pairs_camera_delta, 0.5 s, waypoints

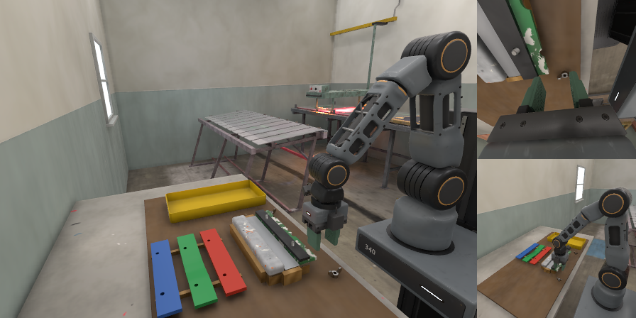R 214 206 643, 3 96 29, 93 -13 34, 43. Base. Camera 1404, -3 -95 -30

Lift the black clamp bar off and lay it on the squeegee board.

position x=-94 y=-29 z=+100 rotation rx=+0.1 ry=+0.1 rz=-0.1 | base forward=+0 left=+0 turn_left=+0.0
